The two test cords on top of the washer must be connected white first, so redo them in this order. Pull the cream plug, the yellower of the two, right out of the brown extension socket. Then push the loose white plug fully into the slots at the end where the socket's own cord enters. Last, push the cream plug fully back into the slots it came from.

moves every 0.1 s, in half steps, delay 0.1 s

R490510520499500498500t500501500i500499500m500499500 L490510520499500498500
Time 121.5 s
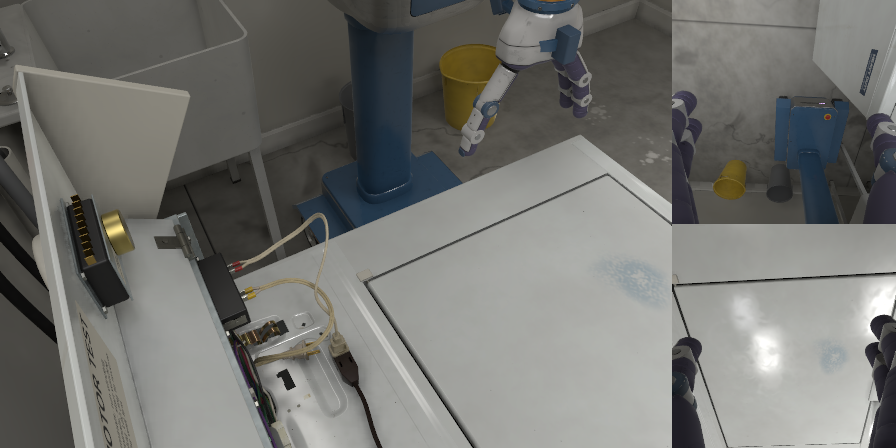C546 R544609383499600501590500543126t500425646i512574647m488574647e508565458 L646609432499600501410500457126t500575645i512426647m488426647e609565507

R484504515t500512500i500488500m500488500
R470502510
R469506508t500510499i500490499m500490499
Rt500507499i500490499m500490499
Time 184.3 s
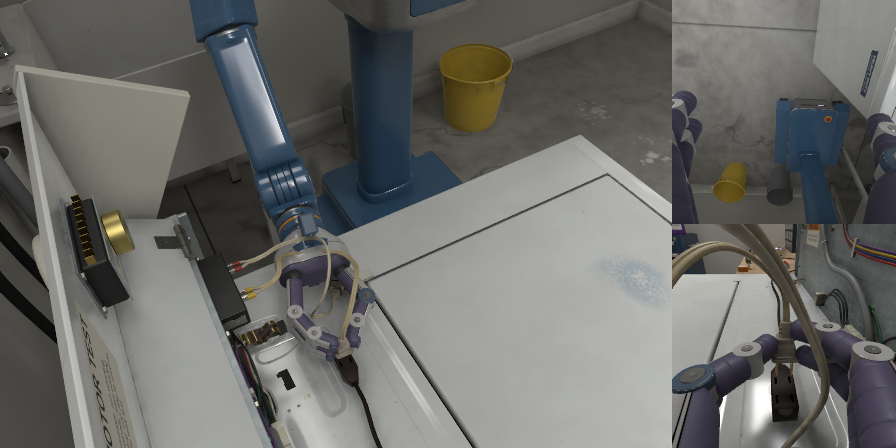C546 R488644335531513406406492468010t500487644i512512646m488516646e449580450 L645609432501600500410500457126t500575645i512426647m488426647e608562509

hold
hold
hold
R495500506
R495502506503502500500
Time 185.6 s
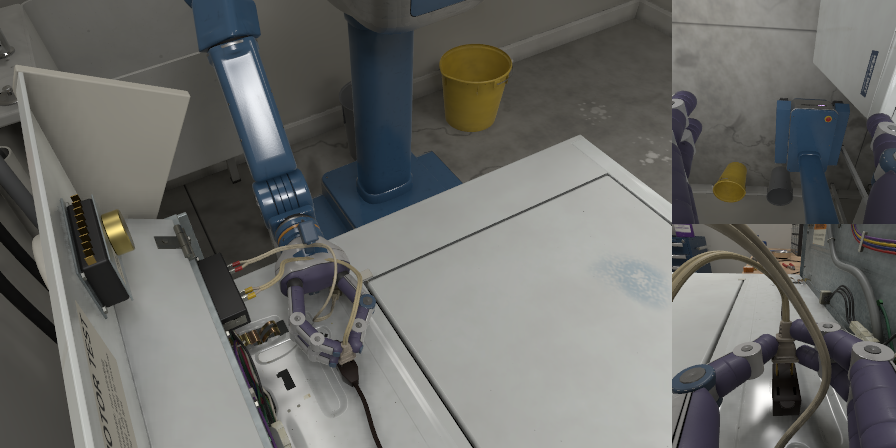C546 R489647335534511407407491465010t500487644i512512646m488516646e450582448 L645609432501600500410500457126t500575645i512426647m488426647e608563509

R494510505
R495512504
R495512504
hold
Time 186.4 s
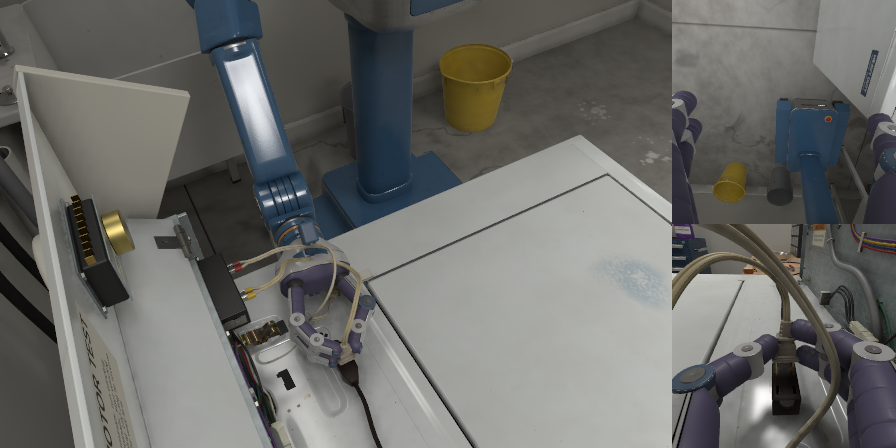C546 R489647335534510406407491465010t500488644i512513646m488516647e451583448 L645609433501600499410500457126t500575645i512426647m488426647e608563509

R495494504
R496494505500504503500
R495494504
R495496504498502501500
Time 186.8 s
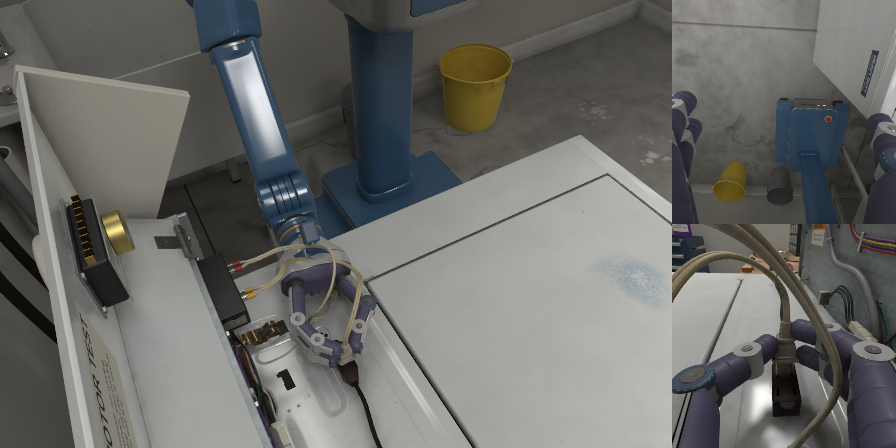C546 R489647335532511406406490467010t500488644i512512646m488516647e451582448 L645609432501600500410500457126t500575645i512426647m488426647e608563509

R495498504
R495500504
R495502504
R495504506
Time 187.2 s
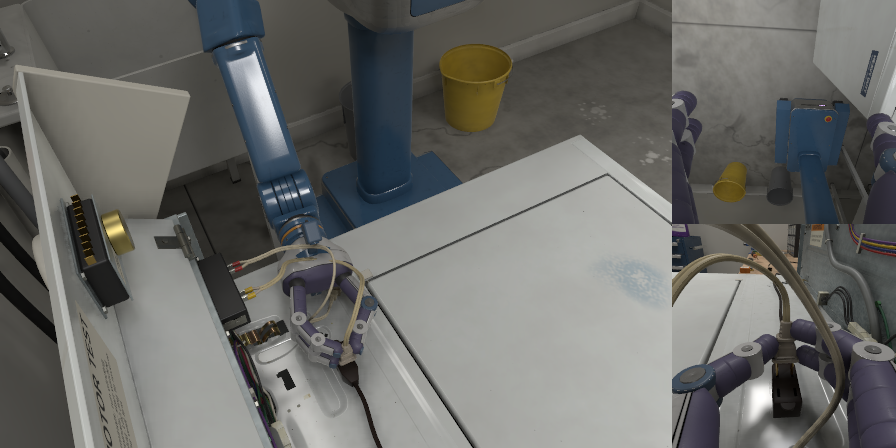C546 R489647335532510406406490467010t500488644i512512646m488516647e452582448 L645609432501600500410500457126t500575645i512426647m488426647e608563509

R494506505
R495510504
R495508504
R496508505
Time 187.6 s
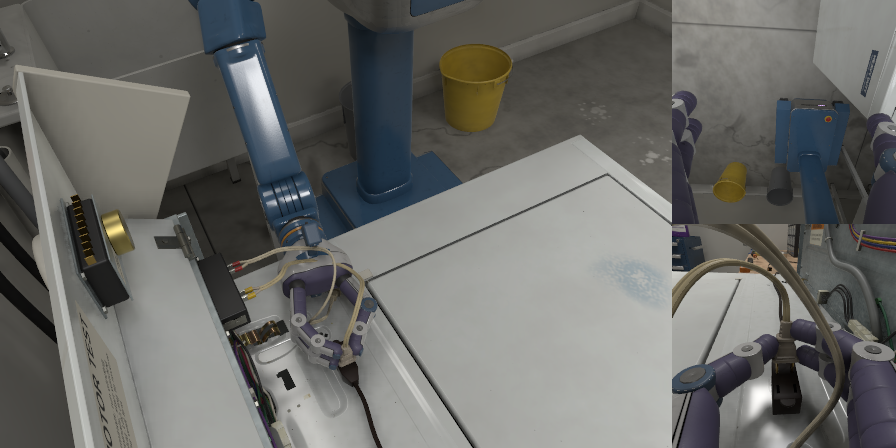C546 R489648335532510406406490467010t500488644i512513646m488516647e452582447 L645609432501600500410500457126t500575645i512426647m488426647e608563509

R495510504t500534477i500471484m500468483
R495510504
hold
hold
R495512504504500502500
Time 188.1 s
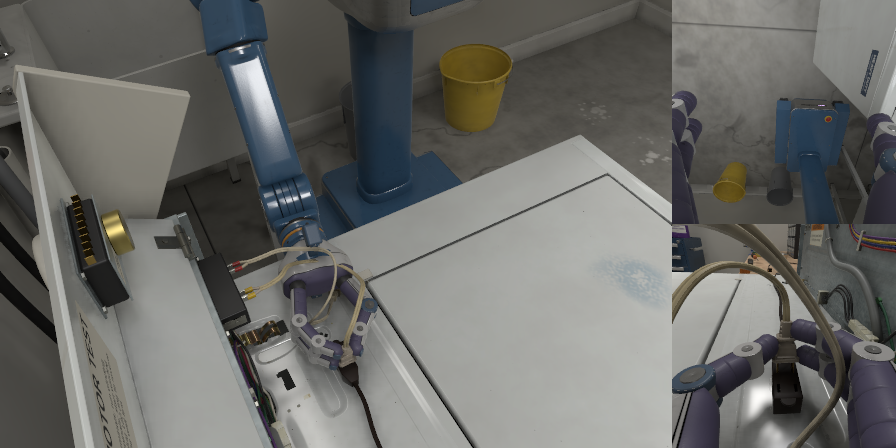C546 R489648335532509406406490467010t500488644i512513646m488516647e453583447 L645609433501600499410500457126t500575645i512426647m488426647e608563509

R494516505508500504500
R494518505511502504500
R494522505512502503500
R494526505512500503500
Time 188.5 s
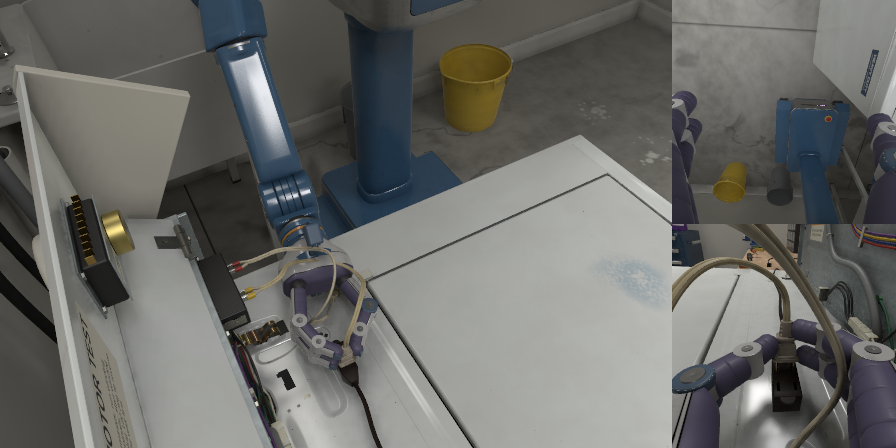C546 R489648335531513406406489468010t500488644i512513646m488516647e452582447 L646609433501600499410500457126t500575645i512426647m488426647e608563509

R492528506514500505500
R492528506514500505500
R493530508512500503500
R493534508510500503500
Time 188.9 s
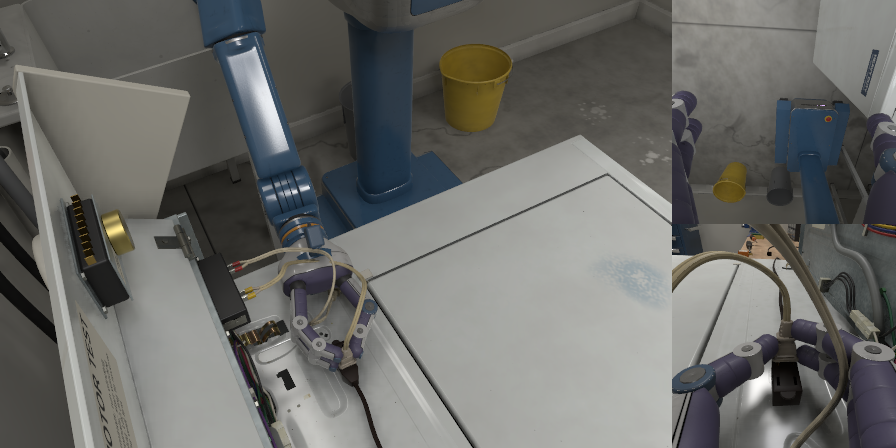C546 R489650335531518407406488467010t500488644i512513646m488516647e452581448 L646609433500600499410500457126t500575645i512426647m488426647e608563509

R492538509
R492540509
R492542506
R492546506
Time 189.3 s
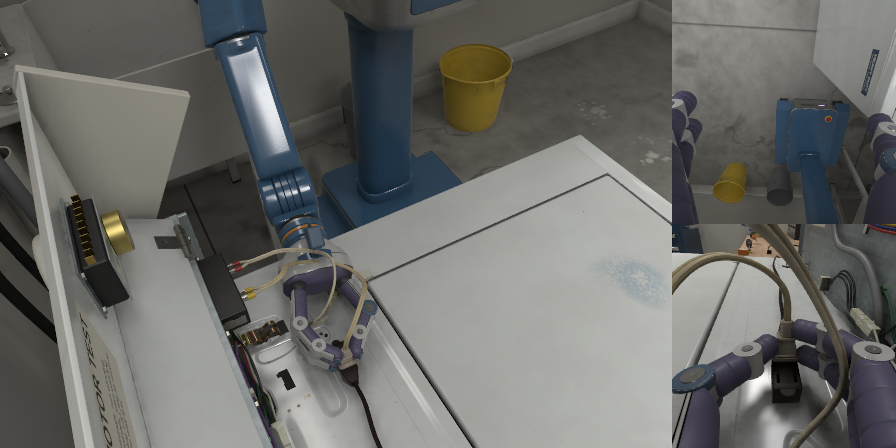C546 R489650335531518407406488467010t500488644i512513646m488516647e452582448 L646609433500600499410500457126t500575645i512426647m488426647e608562509

R492546506
hold
hold
hold
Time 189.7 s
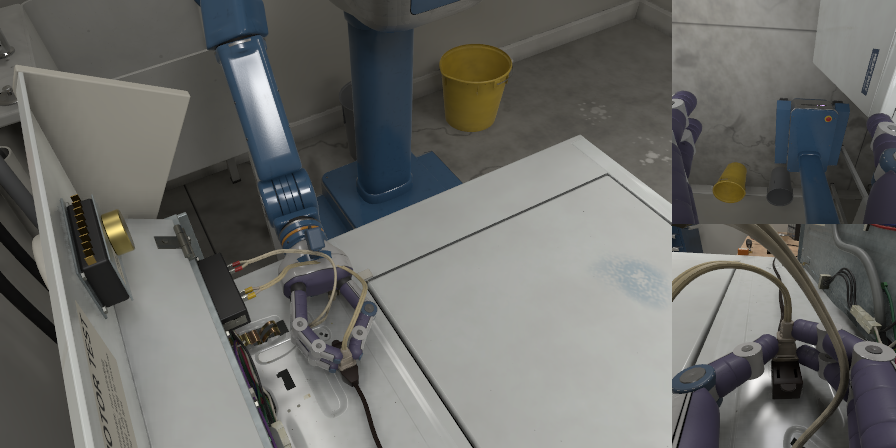C546 R489651336531518407406488467010t500488644i512513645m488516647e453582447 L646609434500600499410500457126t500575645i512426647m488426647e608563509

R494530505508500501500
R494520505
R494510505506500501500
R494500505503500500500
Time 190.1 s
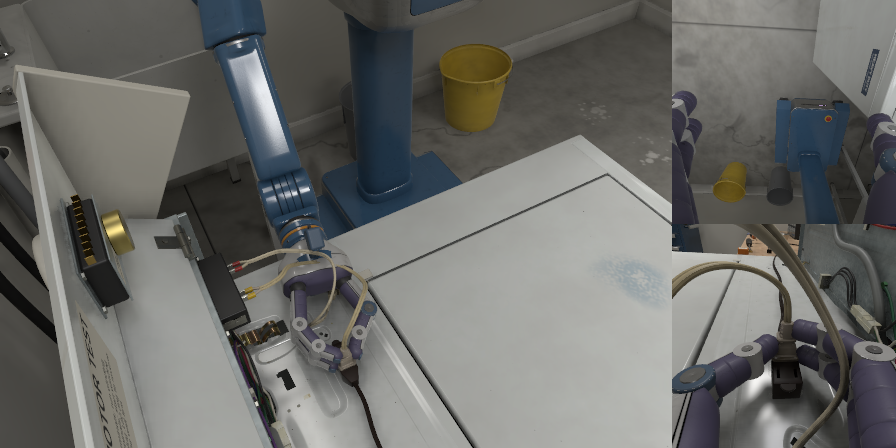C546 R489651336531519407406488467010t500488644i512513645m488516647e452582448 L645609433500600500410500457126t500575645i512426647m488426647e608563509

R494496505
R494494505501500502500
hold
R494494505
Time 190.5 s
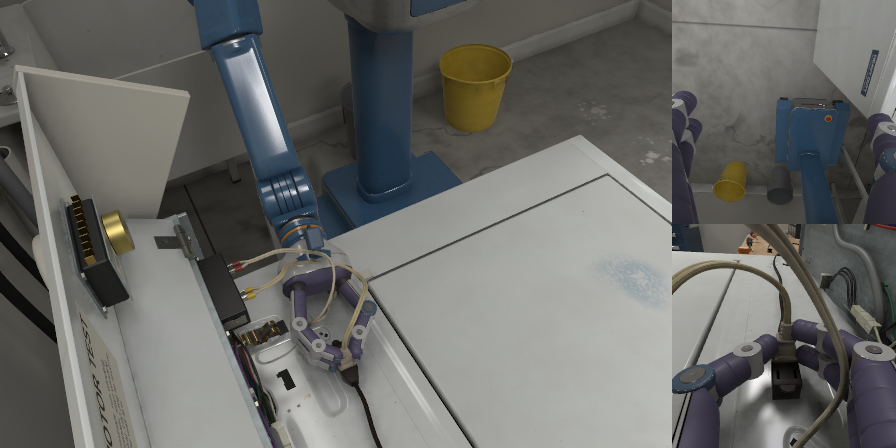C546 R489651336531519407407488466010t500488644i512512645m488516647e451581448 L645609432500600500410500457126t500575645i512426647m488426647e608563509

hold
hold
Rt500531481i500475488m500472486
Rt500512493i500492496m500489494
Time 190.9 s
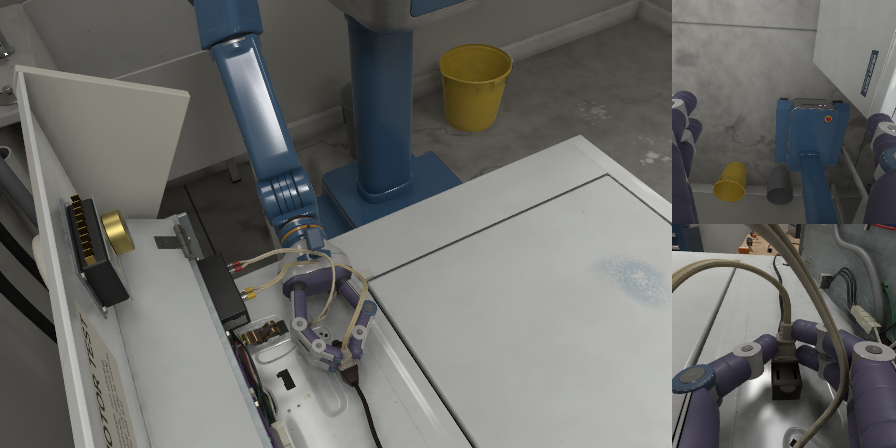C546 R489651336531519407407488466010t500488644i512512645m488516647e451581448 L645609432500600500410500457126t500575645i512426647m488426647e608563509

Rt500488501i500513501m500509499
Rt500479502i500520501m500517500
Rt500477502i500523502m500519501
Rt500486501i500513501m500512501
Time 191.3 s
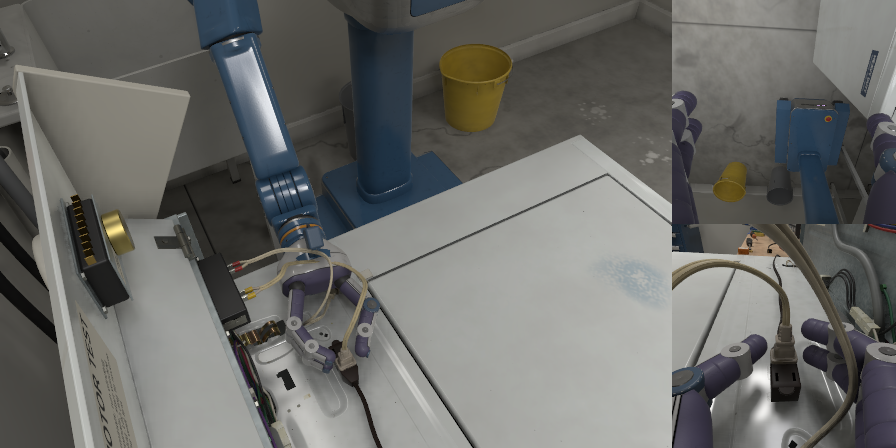C546 R489650336531519407407488466035t500474645i512525646m488526646e451581449 L645609432501600500410500457126t500575645i512426647m488426647e608562509

Rt500496500i500505500m500504500
hold
Ri500499500
hold
R492494509
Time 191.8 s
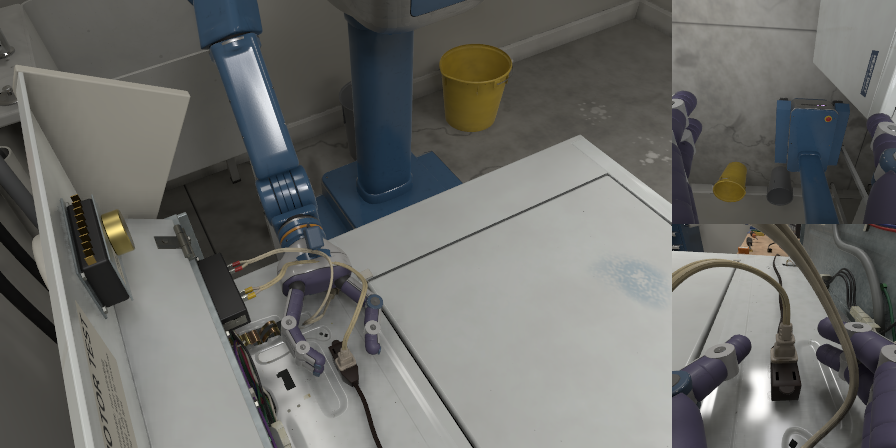C546 R489651336531519407407488466051t500465645i512534647m488533647e451581449 L645609432501600500410500457126t500575645i512426647m488426647e608563509

R486492518500502500500
R478490527503504500500
R470486537504508499500
R467482542509512498500
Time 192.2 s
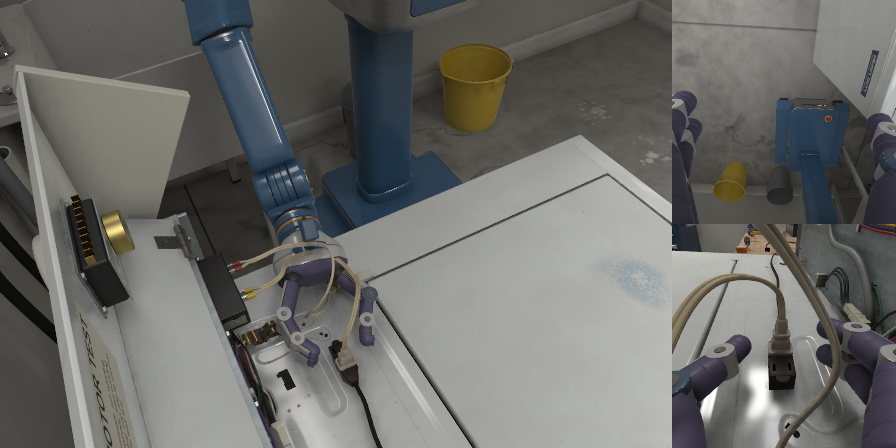C546 R486650339530520407406488468051t500465646i512533647m488533647e447580451 L645609432500600500410500457126t500575645i512426647m488426647e608563509

R466480545516518498500
R471480542522522499500
R478480537526524498500
R483482530526524498500
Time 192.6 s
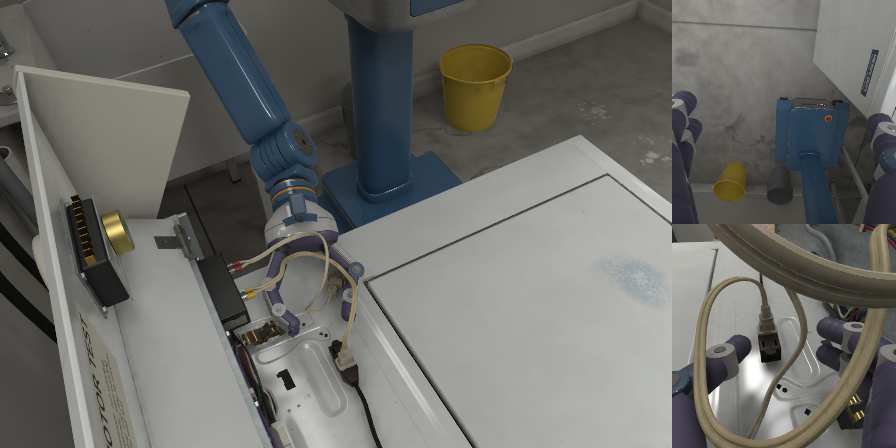C546 R481647347518531407402493479051t500465646i512533647m488533647e436577458 L645609432500600500410500457126t500575645i512426647m488426647e608563509

R486486525529522498500
R490488523530522500500
R493488520530520500500
R497490520530518500500
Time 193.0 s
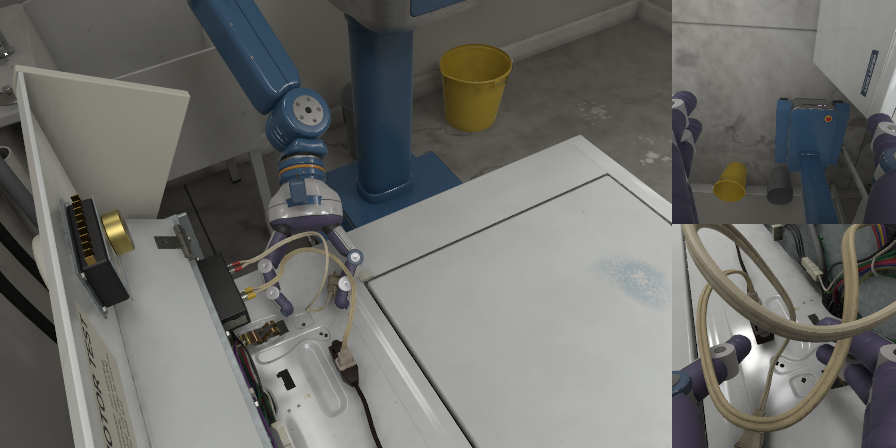C546 R480645351504550413400497493051t500465646i512533647m488533647e439570462 L645609432501600500410500457126t500575645i512426647m488426647e608563509

R496492518529518498500
R496494518529516498500t500505500i500495500m500495500
R496496518530514500500
R497496520530514500500t500505500i500495500m500495500
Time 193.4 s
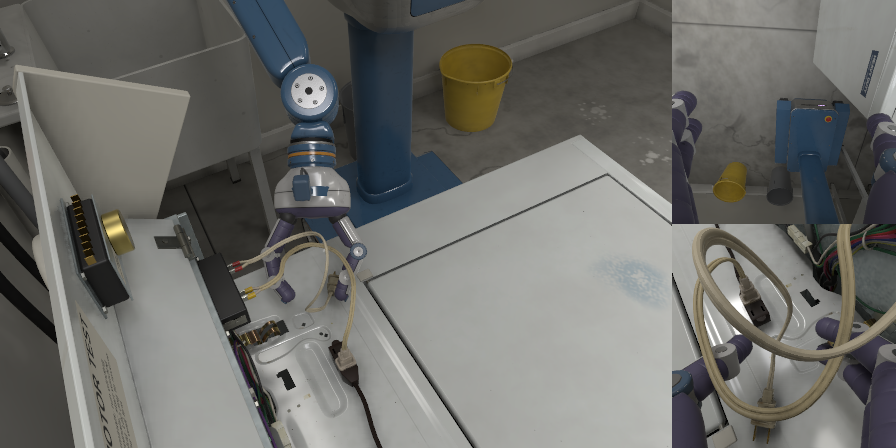C546 R480644354496564424400498503049t500466646i512532647m488533647e447562463 L645609432501600500410500457126t500575645i512426647m488426647e608562509

R499498518530512500500t500502500i500499500m500499500
R502498519532512499500t500511497i500492498m500492498
R502498519534510499500t500503500i500497500m500497500
R503502520539510499500t500512497i500490498m500491498
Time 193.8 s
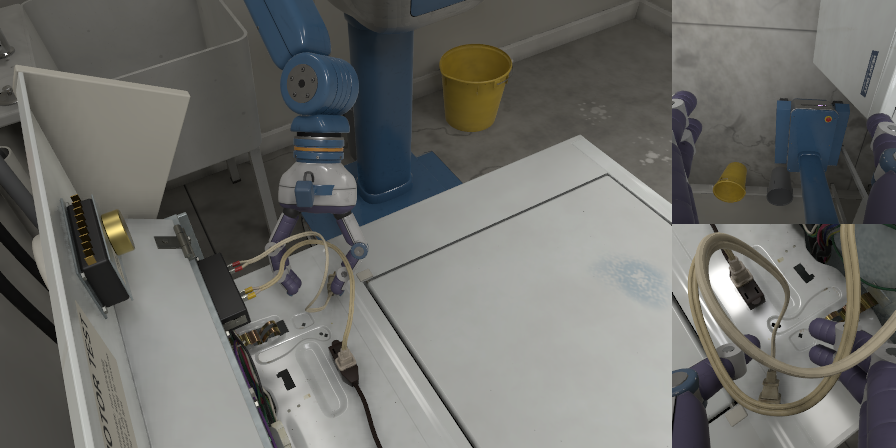C546 R481644356490581442401496512033t500475644i512525646m488526646e456558462 L645609432501600500410500457126t500575645i512426647m488426647e608562509

R506504521543508498500t500497501i500501501m500501501
R510508523548504497500
R514514525552500496500m500503501
R515520524546496495500
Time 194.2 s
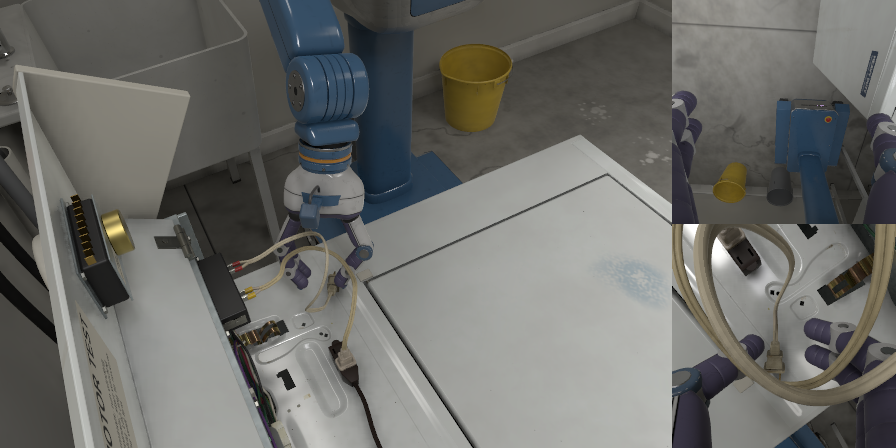C546 R483645360489595471401493515032t500475645i512524647m488525647e466561456 L645609432501600499410500457126t500575645i512426647m488426647e608562509

R512524519535496496500
R505518516520496497500
R498508514509498498500
hold
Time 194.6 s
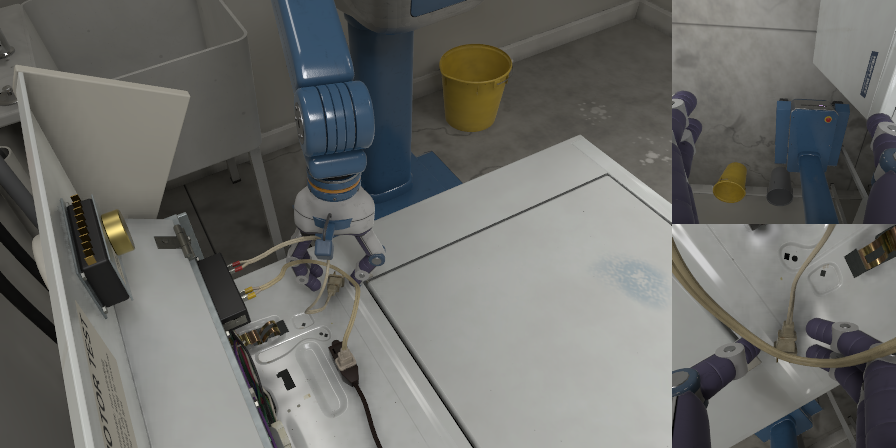C546 R486650363492599492401493509034t500474645i512525647m488525647e474569449 L646609432501600500410500457126t500575645i512426647m488426647e608562509

hold
hold
hold
R494498505
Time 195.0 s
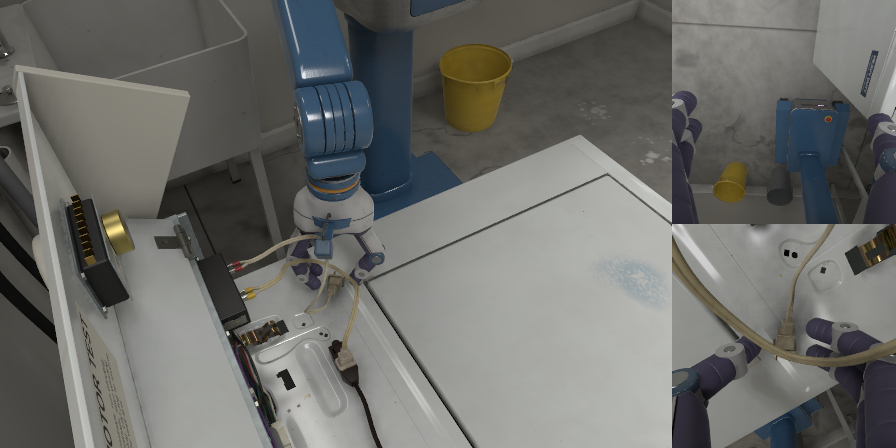C546 R486650363492599493401493509034t500474645i512525647m488525647e474570449 L645609432501600500410500457126t500575645i512426647m488426647e608562509

R494498505
R492498506
hold
hold
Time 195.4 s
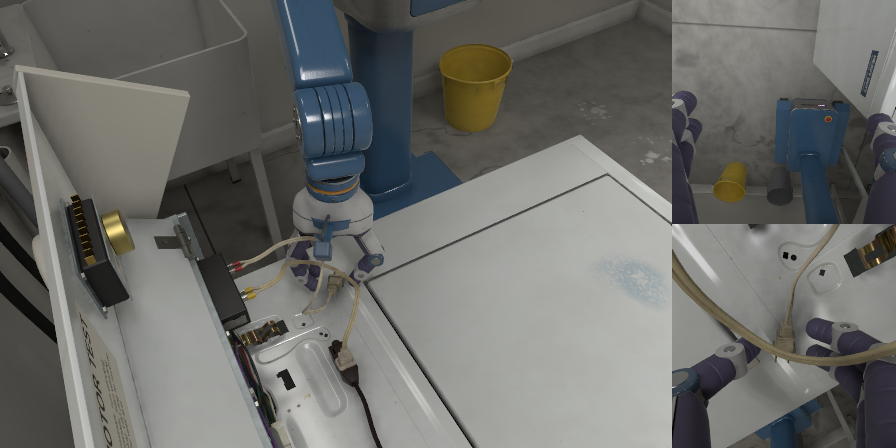C546 R486650363492599493401493510034t500474645i512525647m488525647e474570448 L645609432501600500410500457126t500575645i512426647m488426647e608563509

hold
R494504509500506500500i500501500
R493510510500512497500
R493516510502514496500
R493516510502512496500
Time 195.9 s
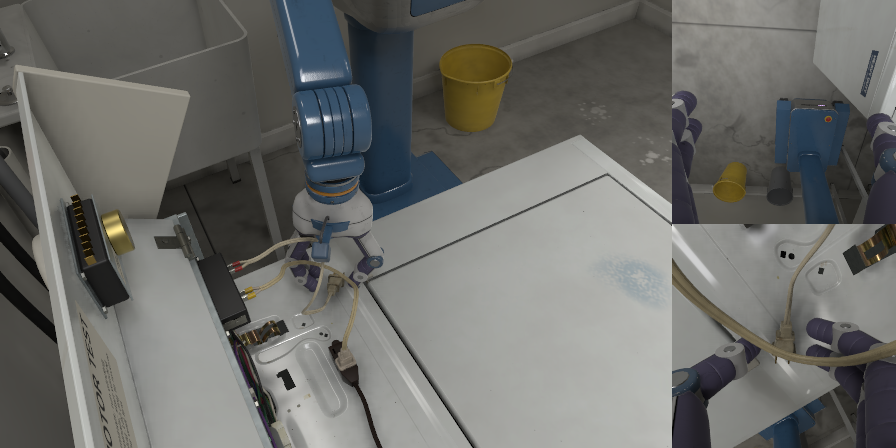C546 R486651363493599493401494513035t500474645i512525647m488525647e474570448 L646609432501600500410500457126t500575645i512426647m488426647e608562509

R494514512502508496500
R494512509500506497500
R494506509
hold
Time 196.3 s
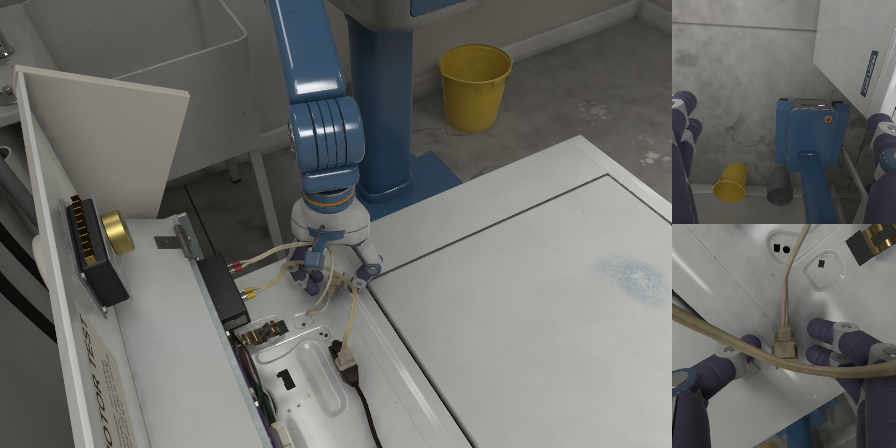C546 R486654364495600495402496519035t500474645i512526647m488525647e473572448 L645609432501600500410500457126t500575645i512426647m488426647e608562509

hold
Rt500504500i500495500m500495500
hold
Rt500504500i500495500m500495500
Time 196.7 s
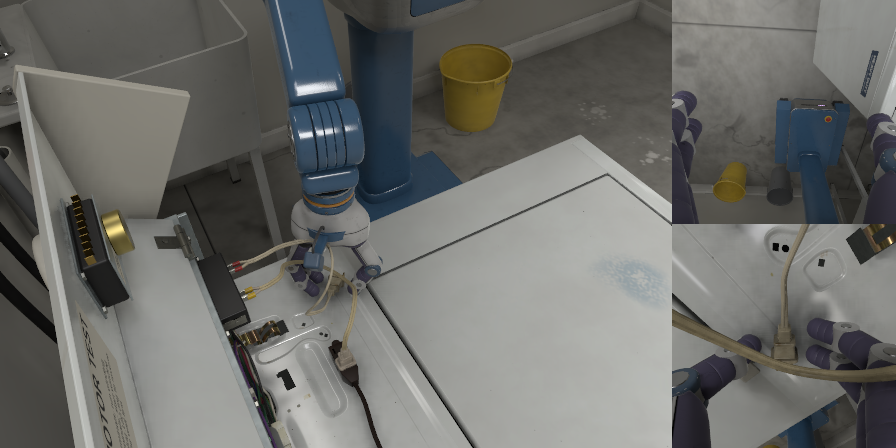C546 R486655364495600495402496519033t500474645i512525647m488524647e473572448 L645609432501600500410500457126t500575645i512426647m488426647e608563509

Rt500504500i500494500m500495500
Rt500504500i500495500m500495500
Rt500504500i500494500m500495500
Rt500504500i500494500m500495500
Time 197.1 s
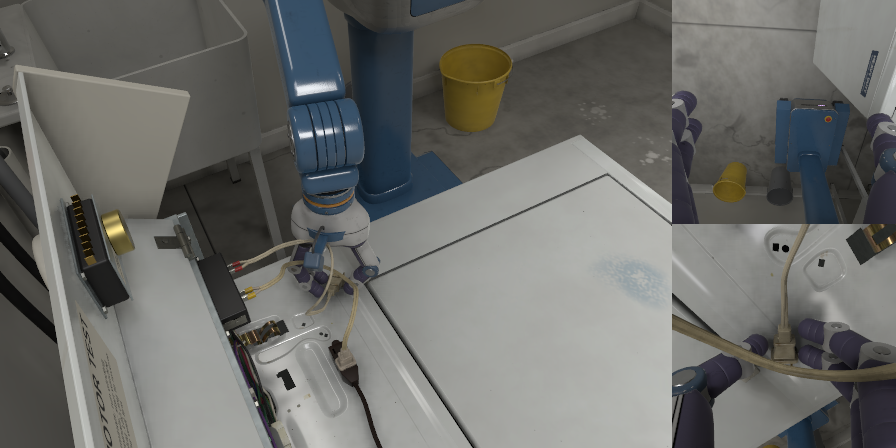C546 R486655364495600495402496519023t500479645i512519647m488519647e473572448 L645609432501600500410500457126t500575645i512426647m488426647e608563509

Rt500504500i500494500m500495500
Rt500499500i500494500m500499500
Ri500494499
Rt500515494i500488495m500487495
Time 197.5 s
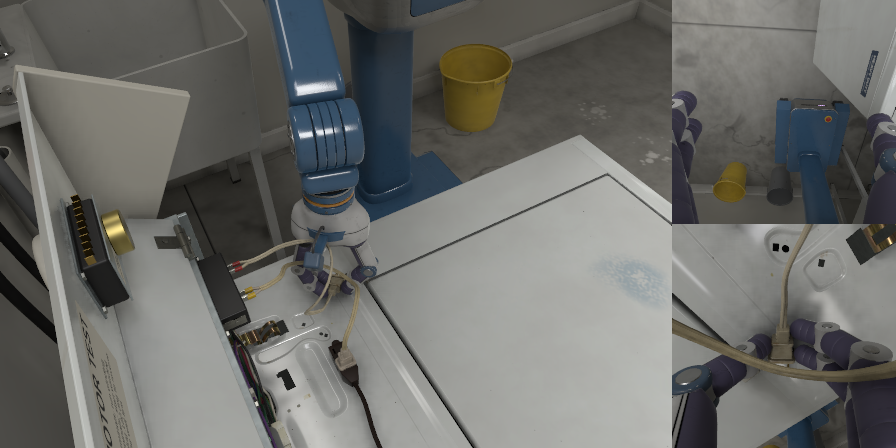C546 R485655364495600494402496519015t500482646i512512647m488515647e473572448 L645609432501600500410500457126t500575645i512426647m488426647e608563509

Rt500530485i500479489m500477489
Rt500530485i500479489m500477489
hold
Rt500528485i500479489m500477489
